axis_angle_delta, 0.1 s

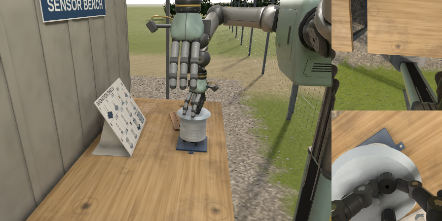R 432 -150 206, 3 4 -100, 46 89 5, 17, tips 0 -18 144, 23 79 145, 0 17 146, -23 77 145. L 449 352 496, 0 0 -100, 0 -100 0, 126, tips 0 76 145, 23 -74 147, 0 -74 147, -23 -74 147. Base. Camera 396 996 660, 15 -91 -38, -99 -16 0

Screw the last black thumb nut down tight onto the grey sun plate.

right position: -0.2 0.2 0.1; rotation: 0.00 0.01 -1.00 4.0; gripper: 0.2; thumb: 0.0 3.1 -1.7; index: 0.0 -0.1 0.0; middle: 0.0 -4.5 -3.0; ring: 0.0 0.1 0.0
left position: 0.0 0.1 0.0
base: 0.0 0.0 0.0
